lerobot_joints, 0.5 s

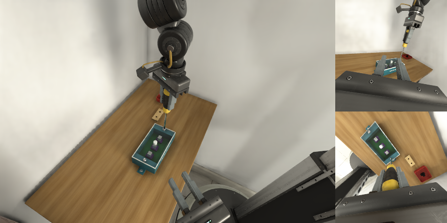R joints 68 48 -110 117 -63 -30 -56, 353 -311 933, 1 0 -100, 50 -87 0, 29. L joints 5 14 -55 72 -17 29 5, 355 -72 896, 34 -94 0, -94 -34 0, 28. Torso joints 945. Camera 450 83 1326, -17 -66 -73, -98 15 10
{"right_j1.pos": 67.5, "right_j2.pos": 48.5, "right_j3.pos": -109.5, "right_j4.pos": 117.2, "right_j5.pos": -62.6, "right_j6.pos": -29.7, "right_j7.pos": -55.9, "right_grip.pos": 26, "left_j1.pos": 5.4, "left_j2.pos": 14.3, "left_j3.pos": -54.8, "left_j4.pos": 72.3, "left_j5.pos": -16.6, "left_j6.pos": 28.6, "left_j7.pos": 4.8, "left_grip.pos": 25, "t1.pos": 945.1}

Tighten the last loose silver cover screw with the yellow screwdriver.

{"right_j1.pos": 64.7, "right_j2.pos": 49.7, "right_j3.pos": -105.4, "right_j4.pos": 116.9, "right_j5.pos": -64.6, "right_j6.pos": -30.3, "right_j7.pos": 11.2, "right_grip.pos": 0, "left_j1.pos": 5.4, "left_j2.pos": 14.3, "left_j3.pos": -54.8, "left_j4.pos": 72.4, "left_j5.pos": -16.6, "left_j6.pos": 28.5, "left_j7.pos": 4.8, "left_grip.pos": 25, "t1.pos": 944.9}
